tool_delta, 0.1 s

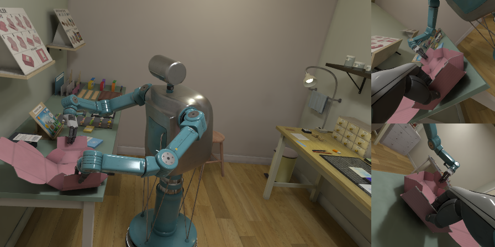R -491 677 1343, -4 96 -29, 48 -23 -85, 0, tips 16 40 124, 22 51 124, 5 51 124. L -328 677 1019, -26 95 15, 39 24 -89, 0, tips 15 -39 124, 20 -51 125, 2 -51 124. Base. Camera 1570, 5 34 94, 99 -16 0

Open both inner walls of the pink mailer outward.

R501499503500500500500t503533482i497479489m500487493 L501501504500500500500t500501500i501499500m499499500 B500500500
